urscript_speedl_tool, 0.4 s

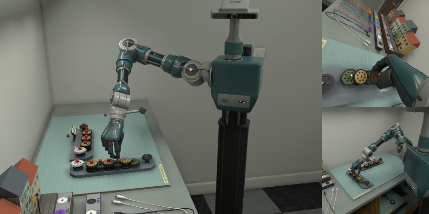R -185 621 1238, -1 100 0, -26 0 -97, 6, tips 15 34 125, 25 54 126, 6 56 126, -10 40 62, -22 39 56. Base. Camera 702, 0 32 95, 100 1 0

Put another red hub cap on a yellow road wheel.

speedl(in_tool([0.001, -0.002, 0.021, 0.00, 0.00, 0.00]), a=5)
rq_move(255)
set_thumb([0.000, 0.000, 0.000])
set_index([0.000, 0.000, 0.000])
set_middle([0.000, 0.000, 0.000])
set_ring([0.000, 0.000, 0.000])
set_little([0.000, 0.000, 0.000])
set_base([0.000, 0.000, 0.000])
